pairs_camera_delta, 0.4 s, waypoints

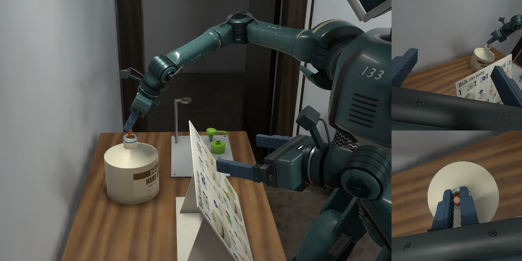R -199 -15 1387, -50 75 42, 8 -44 89, 11. L 83 38 796, -77 -10 63, 63 -32 71, 110. Base. Camera 821, 1 -90 -44

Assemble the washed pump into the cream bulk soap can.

R: position x=+0 y=+0 z=+0 rotation rx=-0.1 ry=-0.3 rz=+0.7 grip=+15 | L: position x=+0 y=+1 z=+0 | base forward=+0 left=+0 turn_left=+0.0
